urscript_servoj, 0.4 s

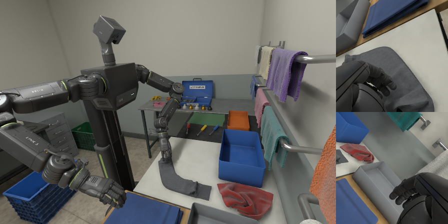R joints 73 109 -112 114 -25 6 99, 358 -463 1002, 25 7 -97, 93 25 26, 60, tips 12 3 104, 17 76 105, 3 76 105, -11 77 102, -24 77 91. L joints 62 22 -116 107 23 -46 58, 336 -38 850, -6 8 -99, -53 84 10, 48, tips 11 -9 104, 19 -70 105, 3 -69 105, -11 -70 102, -24 -71 92. Torso joints 857. Base. Camera 701 -718 1447, -38 84 -38, 92 38 -9
servoj([1.2778, 1.9076, -1.9569, 1.9813, -0.4320, 0.1122, 1.7197]) # right
rq_move(65) # right
set_thumb([0.012, 0.003, 0.104]) # right
set_index([0.017, 0.076, 0.105]) # right
set_middle([0.003, 0.076, 0.105]) # right
set_ring([-0.011, 0.077, 0.102]) # right
set_little([-0.024, 0.077, 0.091]) # right
servoj([1.0767, 0.3760, -2.0174, 1.8588, 0.3981, -0.8057, 1.0091]) # left
rq_move(103) # left
set_thumb([0.011, -0.009, 0.104]) # left
set_index([0.019, -0.070, 0.105]) # left
set_middle([0.003, -0.069, 0.105]) # left
set_ring([-0.011, -0.070, 0.102]) # left
set_little([-0.024, -0.071, 0.092]) # left
set_torso([0.857])
set_base([0.000, 0.000, 0.0000])

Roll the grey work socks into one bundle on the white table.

set_index([0.017, 0.075, 0.105]) # right
set_ring([-0.011, 0.076, 0.102]) # right
set_little([-0.023, 0.077, 0.091]) # right
servoj([0.9788, 0.4289, -1.9903, 1.8374, 0.1743, -0.7215, 1.0773]) # left
rq_move(108) # left
set_thumb([0.012, -0.010, 0.105]) # left
set_index([0.018, -0.069, 0.105]) # left
set_middle([0.004, -0.069, 0.105]) # left
